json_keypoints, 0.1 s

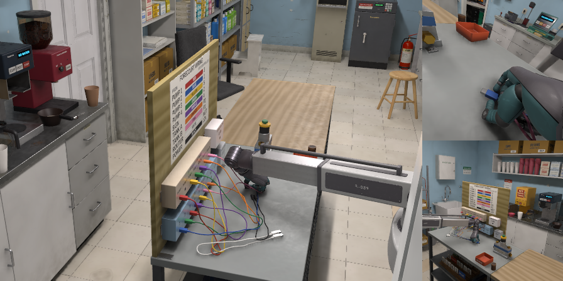R 657 -353 -3, 13 -30 -95, -94 -34 -2, 8, tips 18 28 104, 18 66 105, 6 36 87, -9 31 78, -19 32 70. Base. Camera 354 1509 1028, 24 -89 -40, -96 -27 2
{"arm": {"points": [640.9, -317.1, 110.6, 669.8, -347.9, -2.6, 643.6, -357.4, -3.2], "thumb": [17.6, 28.3, 104.5], "index": [17.7, 66.4, 104.8], "middle": [6.3, 36.1, 86.7], "ring": [-8.9, 31.3, 77.7], "little": [-18.5, 32.0, 70.2]}, "base": [0.0, 0.0, 0.000]}

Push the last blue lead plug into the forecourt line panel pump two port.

{"arm": {"points": [639.9, -318.1, 107.9, 668.7, -348.5, -5.3, 644.7, -358.0, -5.9], "thumb": [17.6, 30.3, 103.5], "index": [17.7, 65.4, 104.8], "middle": [5.5, 36.5, 86.8], "ring": [-9.1, 31.4, 77.7], "little": [-17.4, 32.4, 71.1]}}
